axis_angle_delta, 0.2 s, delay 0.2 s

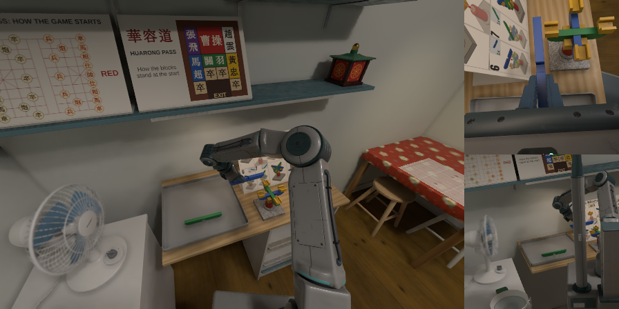R 578 142 175, 24 -56 -79, -92 -39 0, 13. Base. Camera 11 155 745, 80 5 -60, 6 -100 0

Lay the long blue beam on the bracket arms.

position: -2.9 -8.7 1.0; rotation: 0.02 0.35 -0.94 0.8; gripper: 0.8
base: 0.0 0.0 0.0
